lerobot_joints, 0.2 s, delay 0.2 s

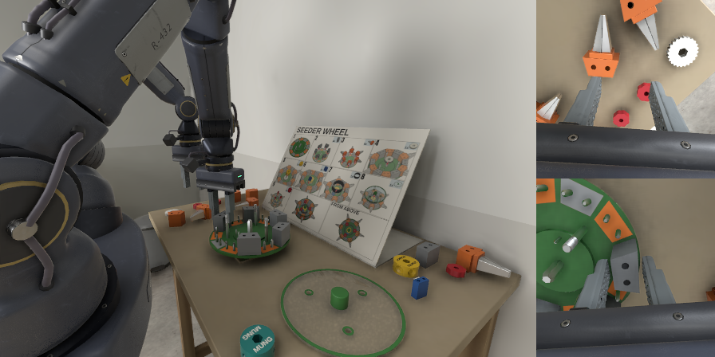R joints -35 49 11 103 -32 47 35, 356 75 63, 0 0 -100, -55 83 0, 34. L joints -10 11 -19 126 -24 42 45, 335 271 102, 0 -1 -100, -59 81 0, 49. Torso joints 490. Base. Camera 175 -487 300, 47 85 -24, 87 -49 -2
{"right_j1.pos": -35.1, "right_j2.pos": 49.4, "right_j3.pos": 10.7, "right_j4.pos": 102.8, "right_j5.pos": -31.7, "right_j6.pos": 47.4, "right_j7.pos": 35.2, "right_grip.pos": 31, "left_j1.pos": -9.8, "left_j2.pos": 11.5, "left_j3.pos": -19.2, "left_j4.pos": 126.3, "left_j5.pos": -23.9, "left_j6.pos": 42.2, "left_j7.pos": 44.7, "left_grip.pos": 45, "t1.pos": 490.4, "forward.pos": 0.0, "left.pos": 0.0, "turn_left.pos": 0.0}

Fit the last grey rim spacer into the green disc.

{"right_j1.pos": -35.1, "right_j2.pos": 49.3, "right_j3.pos": 10.7, "right_j4.pos": 102.8, "right_j5.pos": -31.7, "right_j6.pos": 47.5, "right_j7.pos": 35.2, "right_grip.pos": 35, "left_j1.pos": -9.8, "left_j2.pos": 11.4, "left_j3.pos": -19.2, "left_j4.pos": 126.3, "left_j5.pos": -23.9, "left_j6.pos": 42.2, "left_j7.pos": 44.7, "left_grip.pos": 45, "t1.pos": 490.4, "forward.pos": 0.0, "left.pos": 0.0, "turn_left.pos": 0.0}
